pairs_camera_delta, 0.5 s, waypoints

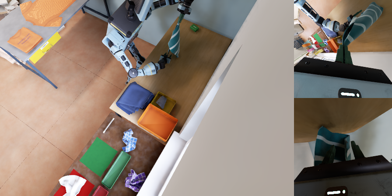R 233 -471 1960, 41 -64 65, -90 -39 19, 49. L 284 -671 1566, -31 74 59, 89 2 45, 2. Base. Camera 1725, -3 -39 -92

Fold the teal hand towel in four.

R: position x=+0 y=+1 z=+0 rotation rx=+0.0 ry=+0.0 rz=+0.1 | L: position x=+0 y=+0 z=+0 rotation rx=+0.0 ry=-0.1 rz=+0.0 grip=-2
